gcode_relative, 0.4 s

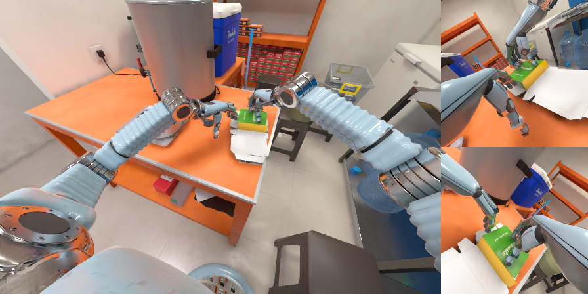R 692 97 77, 0 2 -100, 84 55 1, 56, tips 16 53 128, 25 125 128, 6 125 128, -11 126 123, -27 129 107. L 602 196 52, 4 -17 -99, -97 23 -8, 108, tips 16 -23 126, 25 -155 127, 7 -155 127, -11 -156 122, -28 -156 103. Camera 157 31 439, 62 26 -74, 39 -92 0

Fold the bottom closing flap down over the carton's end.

T1 G91 G1 X-10.5 Y-26.4 Z57.2 A0.0 B0.0 C0.0 S108.0
T1 M100 (thumb) 0.8 -18.7 -0.9
T1 M100 (index) 0.1 18.3 -0.6
T1 M100 (middle) 0.1 18.4 -0.6
T1 M100 (ring) 0.0 19.7 0.3
T1 M100 (little) -0.4 16.9 -2.5
T2 G91 G1 X-22.2 Y29.1 Z55.1
